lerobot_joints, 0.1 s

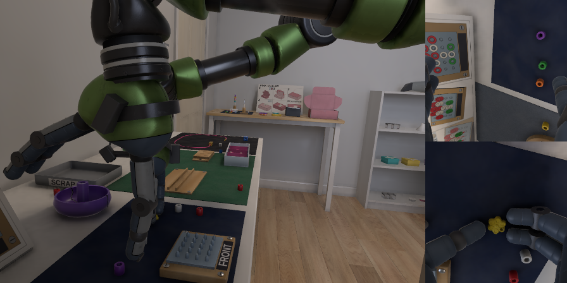R joints -30 17 55 43 -70 85, 456 74 1, 0 0 -100, 34 -94 0, 21, tips 0 -19 130, 12 19 131, -12 18 131. L joints 8 -9 105 -1 -105 -8, 451 266 105, 50 0 -87, -87 0 -50, 126, tips 0 75 145, 12 -74 147, -12 -74 147. Torso joints 775. Base. Camera 257 520 233, 21 -96 -19, -97 -22 4
{"right_j1.pos": -29.7, "right_j2.pos": 16.9, "right_j3.pos": 54.9, "right_j4.pos": 42.7, "right_j5.pos": -69.7, "right_j6.pos": 85.3, "right_grip.pos": 16, "right_thumb_x.pos": 0.0, "right_thumb_y.pos": -19.5, "right_thumb_z.pos": 129.6, "right_index_x.pos": 11.5, "right_index_y.pos": 19.0, "right_index_z.pos": 131.0, "right_middle_x.pos": -11.5, "right_middle_y.pos": 17.7, "right_middle_z.pos": 130.7, "left_j1.pos": 7.9, "left_j2.pos": -9.2, "left_j3.pos": 104.8, "left_j4.pos": -1.5, "left_j5.pos": -105.5, "left_j6.pos": -8.3, "left_grip.pos": 100, "left_thumb_x.pos": 0.0, "left_thumb_y.pos": 75.2, "left_thumb_z.pos": 145.4, "left_index_x.pos": 11.5, "left_index_y.pos": -74.1, "left_index_z.pos": 146.5, "left_middle_x.pos": -11.5, "left_middle_y.pos": -74.1, "left_middle_z.pos": 146.5, "t1.pos": 775.2, "forward.pos": 0.0, "left.pos": 0.0, "turn_left.pos": 0.0}

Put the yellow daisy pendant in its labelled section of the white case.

{"right_j1.pos": -29.7, "right_j2.pos": 16.9, "right_j3.pos": 54.8, "right_j4.pos": 42.7, "right_j5.pos": -69.7, "right_j6.pos": 85.2, "right_grip.pos": 9, "right_thumb_x.pos": 0.0, "right_thumb_y.pos": -14.5, "right_thumb_z.pos": 129.6, "right_index_x.pos": 11.5, "right_index_y.pos": 14.0, "right_index_z.pos": 130.9, "right_middle_x.pos": -11.5, "right_middle_y.pos": 12.7, "right_middle_z.pos": 130.7, "left_j1.pos": 7.9, "left_j2.pos": -9.2, "left_j3.pos": 104.8, "left_j4.pos": -1.5, "left_j5.pos": -105.5, "left_j6.pos": -8.3, "left_grip.pos": 100, "left_thumb_x.pos": 0.0, "left_thumb_y.pos": 75.2, "left_thumb_z.pos": 145.4, "left_index_x.pos": 11.5, "left_index_y.pos": -74.1, "left_index_z.pos": 146.5, "left_middle_x.pos": -11.5, "left_middle_y.pos": -74.1, "left_middle_z.pos": 146.5, "t1.pos": 775.2, "forward.pos": 0.1, "left.pos": -0.1, "turn_left.pos": 0.0}
